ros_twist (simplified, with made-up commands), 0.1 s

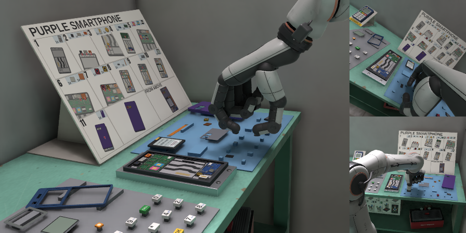R 538 -86 810, 0 6 -100, 100 -1 0, 12, tips 24 42 155, 25 88 157, 9 61 105, -14 57 94, -30 56 85. Base. Camera 281 654 1098, 47 -83 -30, -88 -47 -5

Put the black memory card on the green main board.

twist: {linear: {x: 0.027, y: 0.001, z: 0.002}, angular: {x: 0.10, y: -0.06, z: -0.13}}
gripper: {position: 0.008}
thumb: {thumb_x: 0.005, thumb_y: 0.016, thumb_z: 0.009}
index: {index_x: 0.000, index_y: 0.000, index_z: 0.000}
middle: {middle_x: 0.000, middle_y: 0.000, middle_z: 0.000}
ring: {ring_x: 0.000, ring_y: 0.000, ring_z: 0.000}
little: {little_x: 0.000, little_y: 0.000, little_z: 0.000}
cmd_vel: {linear: {x: 0.000, y: 0.000}, angular: {z: 0.00}}
